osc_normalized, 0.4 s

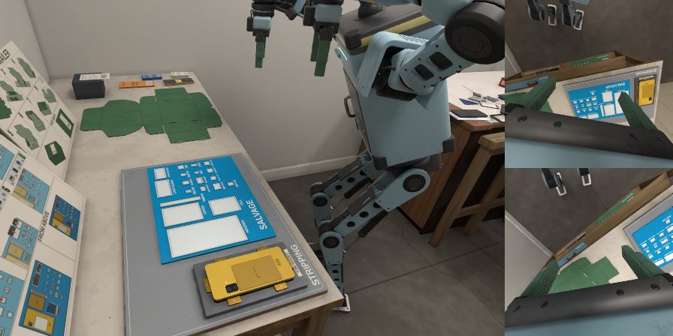R 425 77 271, 0 0 -100, 0 100 0, 110. L 281 328 335, 0 0 -100, 0 100 0, 110. Base. Camera 376 1054 518, 4 -83 -56, -99 -9 5

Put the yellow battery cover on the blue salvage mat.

[0.000, 0.000, 0.000, 0.000, 0.000, 0.000, -1.00, 0.000, 0.000, 0.000, 0.000, 0.000, 0.000, -1.00, -0.048, 0.400, -0.253]
